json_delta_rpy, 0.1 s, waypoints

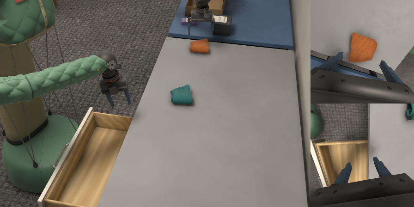R 708 -80 861, 20 10 -97, 83 51 22, 65. L 730 620 881, 0 -1 -100, -87 -49 0, 110. Base. Camera 1544 -1104 1919, -42 65 -63, 84 54 -1

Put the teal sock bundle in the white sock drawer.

{"right": {"position": {"x": 26.1, "y": 52.1, "z": 0.0}, "rotation": {"roll": -0.4, "pitch": 0.6, "yaw": 0.1}, "grip": 0.67}, "left": {"position": {"x": 0.0, "y": 0.1, "z": 0.9}, "rotation": {"roll": 0.0, "pitch": -0.1, "yaw": 0.4}}, "base": {"forward": 0.1, "left": 0.1, "turn_left": 0.0}}
